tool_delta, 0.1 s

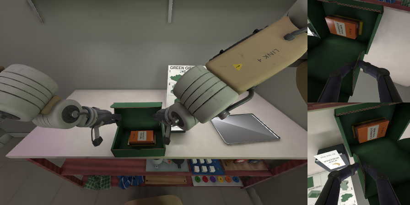R 32 356 300, -20 80 56, -94 -31 11, 0, tips 0 -5 144, 0 8 146. L -169 355 296, 19 80 58, -94 32 -14, 0, tips 0 6 144, 0 -7 146. Base. Head -6 40. Camera 1323, 0 64 76, 100 0 0

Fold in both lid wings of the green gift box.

R515496503492499489500t500519489i500467479 L515505503507500510500t500481490i500534478 B500500500
